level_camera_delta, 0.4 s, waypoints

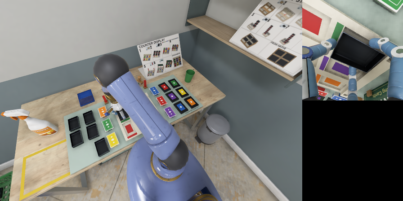R -201 729 424, 9 100 -3, -46 7 89, 71, tips 0 -43 146, 38 22 146, -38 22 146. Base. Camera 780, 0 81 59, 100 0 0

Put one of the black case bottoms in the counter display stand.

R498503501500500500485t500504500i495497499m505497499
